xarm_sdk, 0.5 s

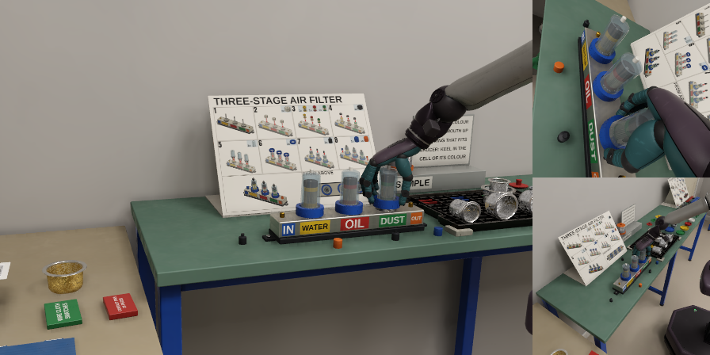R 510 187 72, -1 0 -100, 66 75 -1, 49, tips 16 14 124, 22 77 125, 4 79 125, -13 71 121, -27 73 109. Base. Camera -502 948 409, 88 -41 -23, -42 -91 2
arm.set_servo_cartesian([509.7, 186.5, 71.6, -179.5, -0.2, 138.4])
arm.set_gripper_position(434)
arm.move_thumb(16.2, 13.8, 124.5)
arm.move_index(21.6, 76.8, 125.4)
arm.move_middle(3.8, 78.7, 125.5)
arm.move_ring(-12.5, 71.3, 121.5)
arm.move_little(-27.4, 73.4, 109.2)
base.move(0.0, 0.0, 0.0)

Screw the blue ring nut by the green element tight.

arm.set_servo_cartesian([512.0, 186.5, 70.7, -179.8, 0.2, 98.3])
arm.set_gripper_position(304)
arm.move_thumb(18.5, 53.0, 113.3)
arm.move_index(20.5, 53.5, 120.2)
arm.move_middle(4.6, 64.1, 122.1)
arm.move_ring(-11.8, 67.1, 120.6)
arm.move_little(-27.3, 73.3, 109.2)
base.move(0.1, 0.1, 0.0)
